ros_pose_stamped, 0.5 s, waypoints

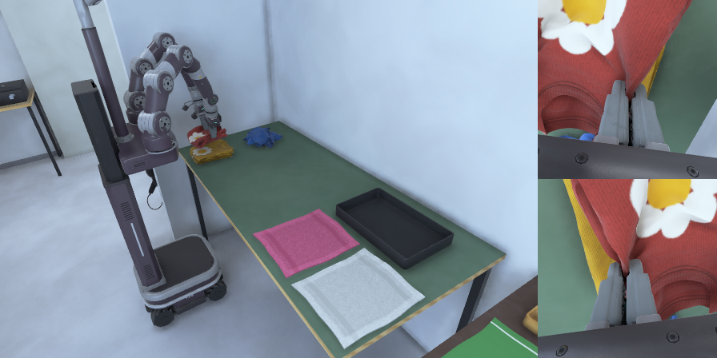R 374 63 916, -1 23 -97, 0 97 23, 8. L 376 182 919, 1 -24 -97, 0 97 -24, 7. Base. Camera -139 -1557 1629, 39 76 -52, 87 -49 -7
right_pose: {position: {x: 0.3735, y: 0.0627, z: 0.9161}, orientation: {x: -0.002, y: -0.993, z: -0.117, w: 0.005}}
right_gripper: {position: 0.0076}
left_pose: {position: {x: 0.3757, y: 0.1821, z: 0.9186}, orientation: {x: 0.000, y: 0.993, z: -0.121, w: 0.003}}
left_gripper: {position: 0.0073}
base: {forward: 0.0000, left: 0.0000, turn_left: 0.000}

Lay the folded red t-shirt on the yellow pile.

right_pose: {position: {x: 0.3725, y: 0.0605, z: 0.9101}, orientation: {x: -0.002, y: -0.993, z: -0.118, w: 0.005}}
right_gripper: {position: 0.0050}
left_pose: {position: {x: 0.3746, y: 0.1799, z: 0.9125}, orientation: {x: 0.000, y: 0.993, z: -0.121, w: 0.003}}
left_gripper: {position: 0.0000}
base: {forward: 0.0000, left: -0.0001, turn_left: 0.000}
